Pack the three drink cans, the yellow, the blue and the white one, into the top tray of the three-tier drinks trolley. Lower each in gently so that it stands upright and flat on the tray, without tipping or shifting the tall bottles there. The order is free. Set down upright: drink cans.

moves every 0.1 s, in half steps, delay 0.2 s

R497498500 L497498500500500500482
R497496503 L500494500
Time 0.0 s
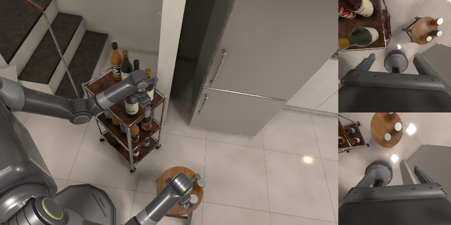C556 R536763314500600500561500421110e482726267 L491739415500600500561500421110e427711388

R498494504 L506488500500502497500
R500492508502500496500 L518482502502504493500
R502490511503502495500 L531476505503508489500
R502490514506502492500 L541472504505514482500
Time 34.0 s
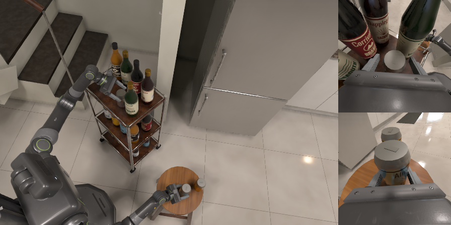C556 R568877349582548532537500407065e467859284 L461778462575564483477500403084e376799452

R486418526501466501500 L487414461499508496500
R483420526500464500500 L487424440499510496500
R479416527500462500500 L487436423499514496500
R476416527500460500500 L490444410499516496507
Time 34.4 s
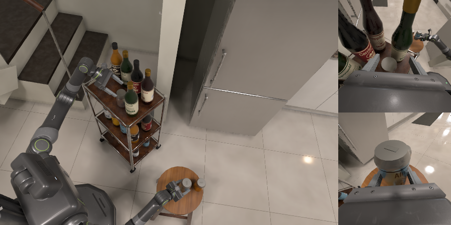C556 R565861354572549550557500418065e473857280 L458761456576562479473500404084e377788454

R476418527501460499500 L496450402499516496500
R477420526503462500500 L504454400499518496500
R476422524501462501500 L518456403496520496500
R475422523500462500500 L532458407496520496500
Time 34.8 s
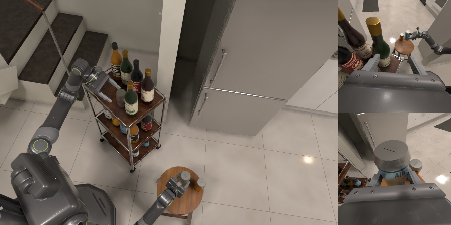C556 R560844360554549568578500438065e484852276 L457749437575559470462501407084e382782455

R473424521500462500500 L550460415498520494500
R472424520500462500500 L564462424496520493500
R471426518500462500500 L572468433496518493500
R471424518501462501500 L577472439496518493500
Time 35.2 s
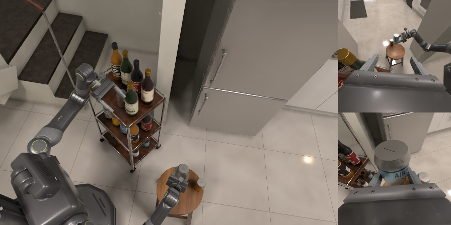C556 R554828365532550581593500463065e496843274 L466740418571556457449500414091e401778450

R468422518501464501500 L583480442496516496500
R468422515500464500500 L584490444497514497500
R468424515501462499500 L581502444499512499500
R467426514503462500500 L580510445500512500500
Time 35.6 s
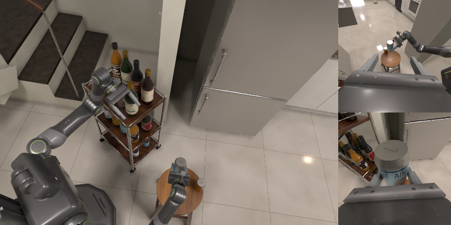C556 R548812369508550586600500491065e507832277 L484735404567552446437500422091e422775438

R467428514503464500500 L580520448504514502500
R468432512503464500500 L578530452505516503500
R470438511503466500500 L576542459507520505500
R470442511503468500500 L573548467509524508500
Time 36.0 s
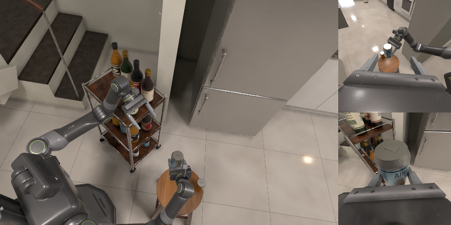C556 R541797372483549585598500520065e515820283 L503738392559554440429500430091e437774424

R472446511501472501500 L564548478511524506500
R475450514501476501500 L555544486511524506500
R478456517503484500500 L544536495508518503500
R482464516501490499500 L535524501505512503500
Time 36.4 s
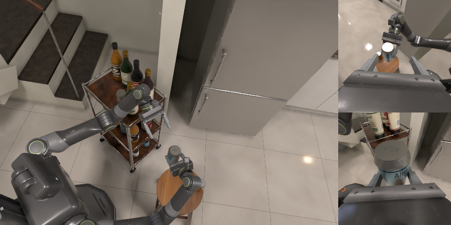C556 R535785374463548580591500542065e519810291 L519749385544561434417500444091e446770411

R485474513500494500500 L524512503
R490484509 L513504502501500499500
R494492502 L504502504
R497494500
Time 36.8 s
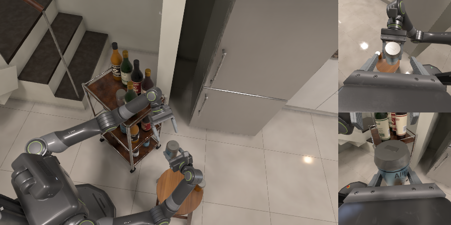C556 R532779378457547577587500549065e520804298 L527754384537564433413499451091e448761405

hold
hold
L494498500500500500500
hold
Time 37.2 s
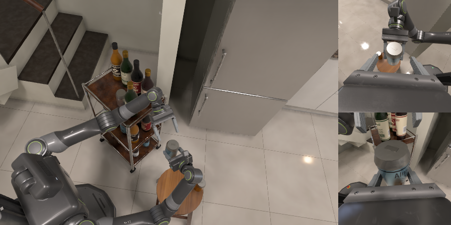C556 R532778378457547577587500549065e520804298 L528754385538564433413500451091e448760404

R496498501
hold
R494496500
hold
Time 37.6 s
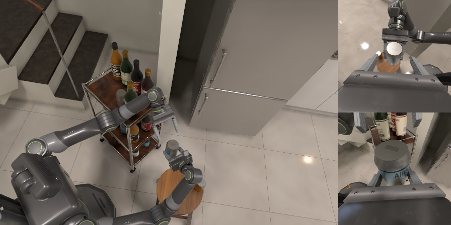C556 R532778378457547577587500549065e520804298 L528754385537564433413500451091e448759404

hold
hold
L496504496
L501510489
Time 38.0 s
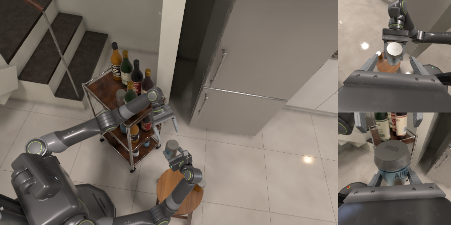C556 R532778378457547577587500549065e520804298 L528754385538564433413500451091e448759404

L507522478
L512532468500500500490
L515534465
L513532467
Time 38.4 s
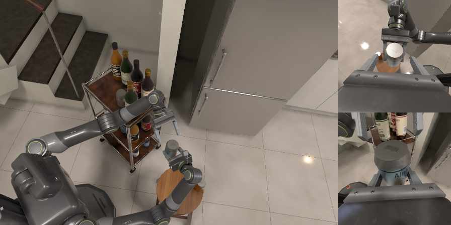C556 R532778378457547577587500549065e520804298 L530758381537564433413500451091e449762403

L510528472501500499500
L507520475
L502512485
L499508490
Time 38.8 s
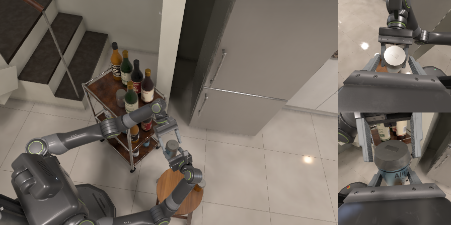C556 R532778378457547577587500549065e520804298 L534765375538564433413500451081e452768399

hold
hold
L496498501500500500477
hold
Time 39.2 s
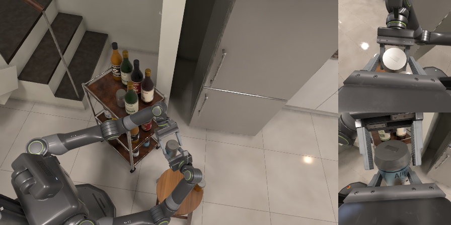C556 R532778378457547577587500549065e520804298 L535766373538565434413500451081e452769397

hold
hold
hold
hold
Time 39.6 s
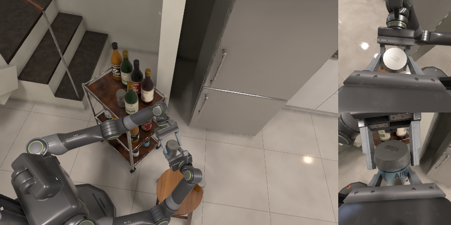C556 R532778378457547577587500549065e520804298 L535766373538565434413500451066e452769397

hold
hold
L493498498500500500490
R497498500500500500523
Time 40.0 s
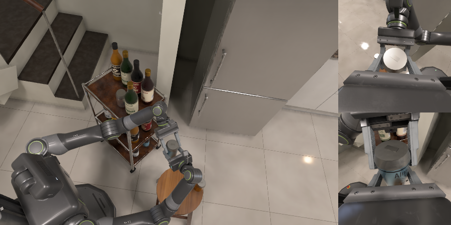C556 R532778378457547577587500549065e520804298 L535766373538565434413500451065e452769397

hold
hold
L494496500
hold
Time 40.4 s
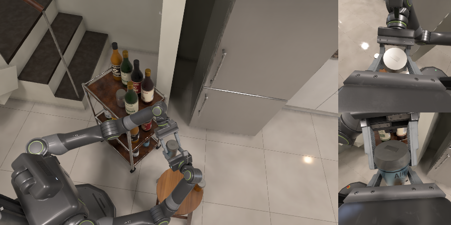C556 R532778378457547577587500549075e520804298 L535767373537565434413500451065e452769398

hold
hold
R499504496 L491494505
R500510492 L485488513
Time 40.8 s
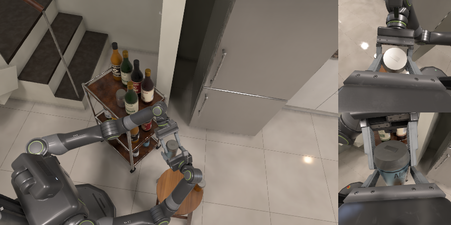C556 R532778378457547577587500549088e520804298 L535767373537565434413500451065e452769397

R505520485500502500500 L476480524499498499500
R510530478500504500500 L467468532497494497500
R514544471499510499500 L455454537495488497500
R517552468497516497522 L443442538493484495500
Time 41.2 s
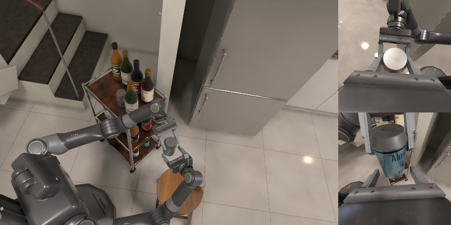C556 R533782376458547577588500548088e520806296 L532764377539564434414500450065e451770400

R519552470495522497500 L433434536492480494500
R518548476495526497500 L424432535492478494500
R521544481496528498500 L423436537492480494500
R522544486494530500500 L420440539492482494500
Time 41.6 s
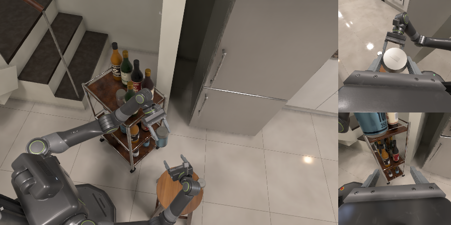C556 R538793369469550581594500535088e518814286 L519751385550559437421501438065e447775409

R525542489494532500500 L417448542492482494500
R527540492496532498500 L414454545493484495500
R532540493499530499500 L412464549496486496500
R533540495500530500500 L412472554497486497500
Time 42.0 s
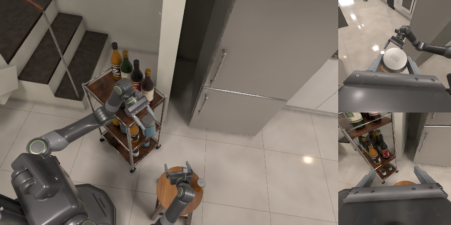C556 R544803366489553584599500513110e515821278 L502739394561554442431500427065e439776422

R533540495500532500500 L410482559499488499500
R531538496499532499500 L412492560500488500500
R531538496499530499500 L414502563501488501500
R531538496500530500500 L414510566503488503500
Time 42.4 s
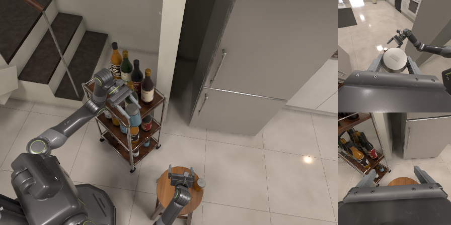C556 R551813365510553584599500489110e511828275 L482735406568552448439500421065e425775436

R533536495500532500500 L418520567502488506500
R532536493501532499500 L422526569502488506500
R532536493501532499500 L424530571504488507500
R530538492500532500500 L425534572505488509500
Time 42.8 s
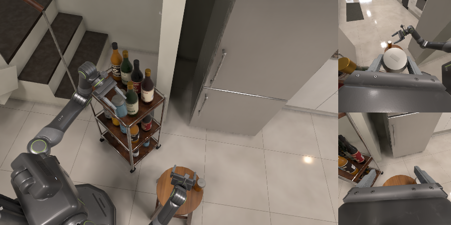C556 R559821364529554579594500466110e506834275 L464739420570556456447500415065e404776449

R530536492501530499500 L431536572505488509500
R532538491501530499500 L433538575505488509500
R530540489501532499500 L439538579506488510500
R530538489501532499500 L446540580505486509500
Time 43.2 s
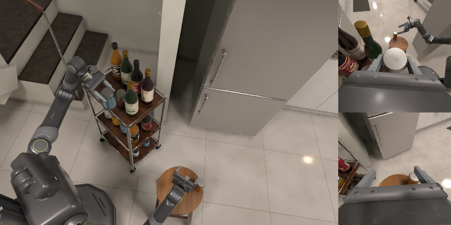C556 R566830363547553571583500445110e500840278 L449747436570561464455500411065e380778455

R532540488501532499500 L456542582502486509500
R532540488501532499500 L465546584504486507500
R531540486501532499500 L487550584502486506500
R528538486503532497500 L507550580501484501500
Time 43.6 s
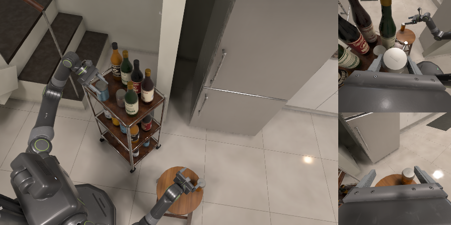C556 R573839361563551558567500426110e494845282 L437757455569567473464500407065e361779455

R526538487502532496500 L526550568500486497500
R523536487502530496500 L538548555499488496500
R523536487502526496500 L539546540499490496500
R522536489502524496500 L534540526500492494500
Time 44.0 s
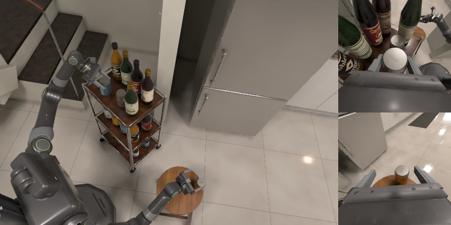C556 R580848359576549541548500412110e489848288 L440769472571568481474500404065e358784455

R519534491500520497500 L525534513500496494500
R515530492501512499500 L515528505
R510522494501506499500 L507518502499498499500
R506514495500504500500 L503510497
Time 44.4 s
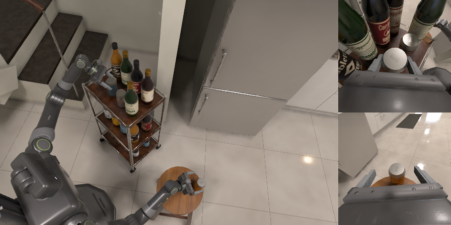C556 R584856357583547529533500405110e486848293 L446778478574565484478500402065e362791454

R503506497
hold
hold
R499498499
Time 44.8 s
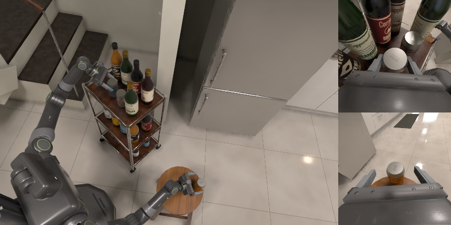C556 R586859356584547527530500405110e486848294 L447781479575565484479500402065e362793454

hold
hold
R500498497
R502498496
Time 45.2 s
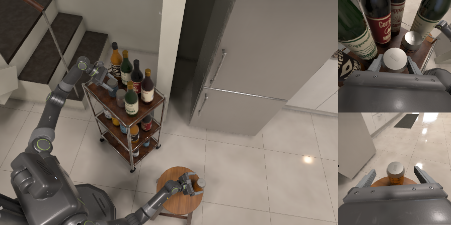C556 R586859356584547527530500405110e486848294 L447781479575565484479500402065e362793454

hold
hold
hold
L499498499
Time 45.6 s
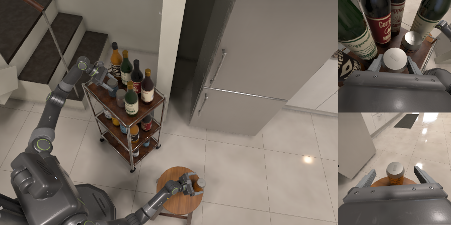C556 R586859356584547527530500405110e486848293 L447781479575565484479500402065e362793454

L500502497503500500500
L502504496
L502504496
L500504497
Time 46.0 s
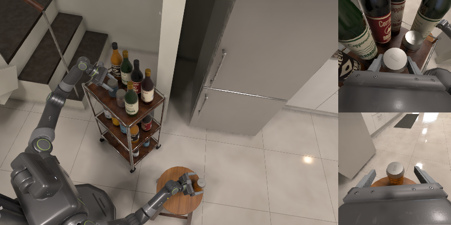C556 R586859356584547527530500405110e486848293 L447782479574565485479501402065e362793454

L500504497
L499504496
L499506496
L497508497
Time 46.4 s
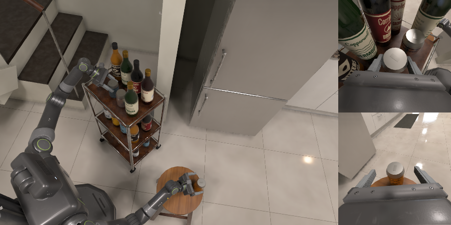C556 R586859356584547527530500405110e486848293 L448784479575565484479501402065e362794453

L499496499
hold
hold
L499496496
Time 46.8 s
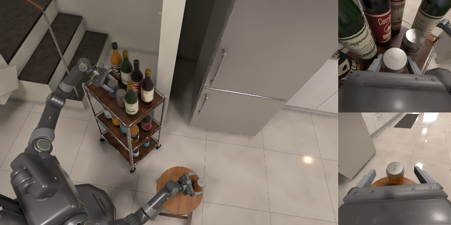C556 R586859356584547527530500405110e486848293 L448784479574565485479501402065e361795453

hold
hold
R501506499 L499498496500502500519
R504514499
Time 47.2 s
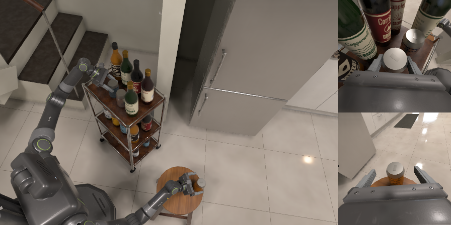C556 R586859356584547527530500405110e486848294 L448784479574565485479501402065e362795453

R511528501 L500498497500500500500
R517542501
R520556501
R520560504500500500472
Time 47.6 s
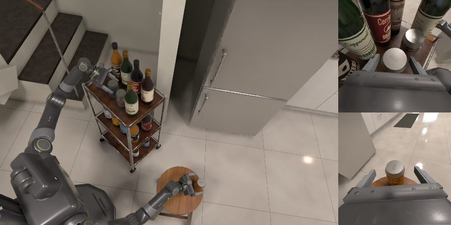C556 R588864357584547527530500405110e487848294 L448784479574565484479501402084e362795453

R520556504
R517548504
R513538502
R510528502
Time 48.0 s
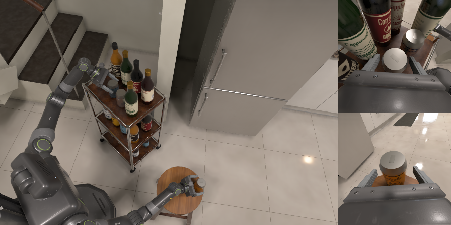C556 R592877358584547526530500405096e489846297 L448784479574565484479501402084e362795453

R506518500
R503510500
hold
hold
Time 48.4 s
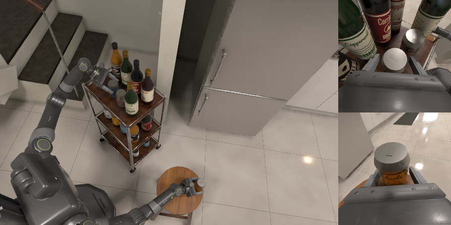C556 R595883359584547527530500405082e491843300 L448784479574565484479501402084e362795453

R499498499500500500477
hold
hold
hold
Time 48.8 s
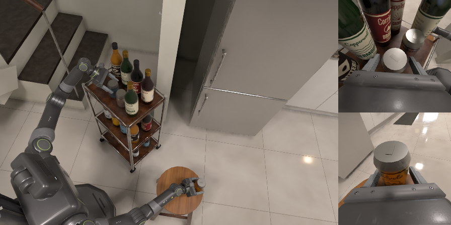C556 R595883359584547527530500405082e491842300 L448784479574565484479501402084e362795453

hold
hold
R499498496501500499491
hold
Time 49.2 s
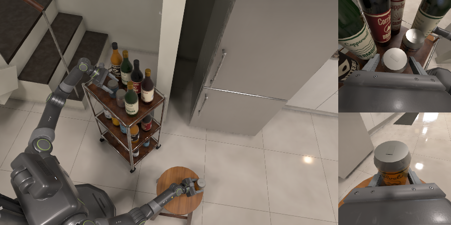C556 R595883359584547527530500405064e491842300 L448784479574565484479501402084e362795453

R500498497500500500500
hold
hold
hold
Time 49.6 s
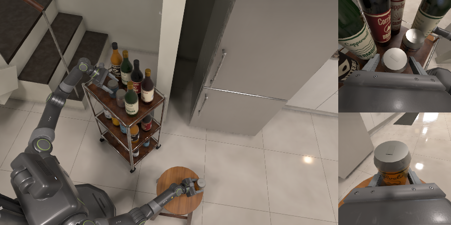C556 R595883359584547527530500405064e491842300 L448784479574565484479501402084e362795453

hold
hold
hold
R499490496 L497488497
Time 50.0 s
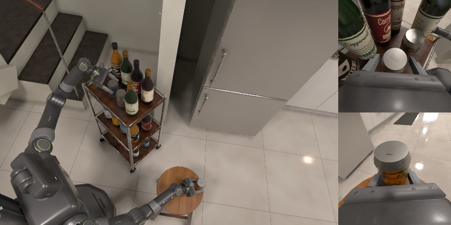C556 R595883359584547527530500405064e491842300 L448784479574565484479501402084e362795453

R499478496 L497478497
R496458501501496499500 L497458497500500497500
R491442505500490500500 L500444492500502497500
R482426510500482500500 L513436478499504496500
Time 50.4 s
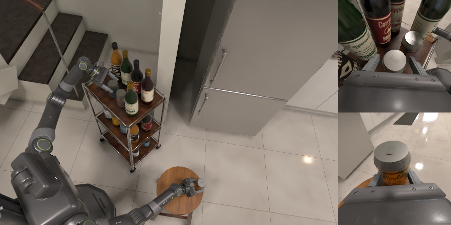C556 R595881358584547527531500405064e491843299 L448781479575565484478501402084e362793454

R474416515500474500500 L523434463498508494500
R465416518501468501500 L523436439498512494500
R462414520501464501500 L516442419499514496500
R461416519500462500500 L507448405500514497500
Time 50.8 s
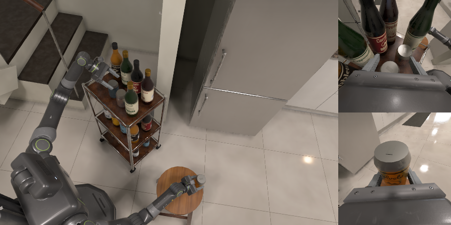C556 R590865361578548539545500411064e490845294 L451767473576562480474500403084e369787455

R459418517500462500500 L503452401501516499508
R456422517500464500500 L502454400499516499500
R458424516500464500500 L503456398499516499500
R458428516500464500500 L507456400499516496500
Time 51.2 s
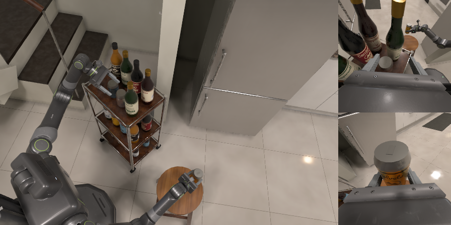C556 R581848365564549560568500427064e493844287 L453756453574561471463501407084e374784455

R458428513501464501500 L516454400498518494500
R455430510501464501500 L528454405496518496500
R455432510500462500500 L541454410496516496500
R455432510500462500500 L554456417496516493500
